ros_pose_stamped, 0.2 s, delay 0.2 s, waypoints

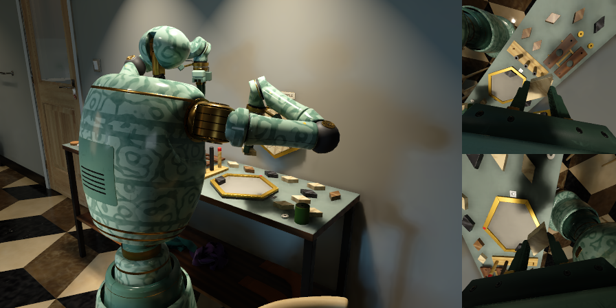R 370 -153 968, -6 16 -98, -94 -34 0, 37. L 500 203 1096, 0 0 -100, 87 50 0, 37. Base. Camera -585 -864 1305, 74 61 -29, 64 -77 0
right_pose: {position: {x: 0.3701, y: -0.1532, z: 0.9676}, orientation: {x: -0.815, y: 0.572, z: 0.073, w: 0.049}}
right_gripper: {position: 0.0372}
left_pose: {position: {x: 0.5000, y: 0.2027, z: 1.0964}, orientation: {x: 0.502, y: 0.865, z: 0.002, w: 0.001}}
left_gripper: {position: 0.0373}
base: {forward: 0.0000, left: 0.0000, turn_left: 0.000}

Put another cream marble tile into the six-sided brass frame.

right_pose: {position: {x: 0.3704, y: -0.1424, z: 0.9571}, orientation: {x: -0.818, y: 0.569, z: 0.073, w: 0.050}}
right_gripper: {position: 0.0273}
left_pose: {position: {x: 0.4885, y: 0.1869, z: 1.0860}, orientation: {x: 0.502, y: 0.865, z: 0.002, w: 0.001}}
left_gripper: {position: 0.0290}
base: {forward: 0.0000, left: -0.0004, turn_left: 0.000}
